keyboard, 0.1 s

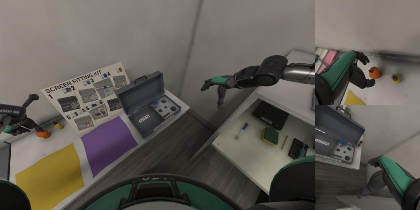R 250 351 343, 0 100 0, -35 0 94, 96, tips 15 -12 123, 21 106 124, 4 106 125, -13 107 122, -28 104 102. L -660 520 261, 2 100 0, 100 -2 -9, 58, tips 15 -10 124, 24 -83 125, 7 -83 125, -10 -40 66, -22 -40 59. Base. Camera 604, 0 77 64, 100 0 0

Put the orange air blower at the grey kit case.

L> d1 f7
